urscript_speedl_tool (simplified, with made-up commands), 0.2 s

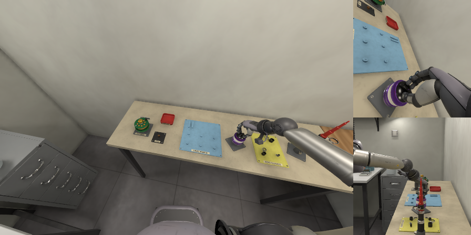R 342 521 341, 0 100 1, -38 0 93, 17, tips 12 25 104, 20 54 105, 5 55 105, -8 34 55. Base. Camera 621, 0 75 66, 100 0 0

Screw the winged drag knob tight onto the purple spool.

speedl(in_tool([0.035, 0.019, 0.000, 0.00, 0.01, -0.26]), a=5)
rq_move(184)
set_thumb([0.005, -0.013, 0.000])
set_index([0.001, 0.011, 0.000])
set_middle([0.000, 0.014, -0.002])
set_ring([0.000, 0.000, 0.000])
set_base([0.000, 0.000, 0.00])
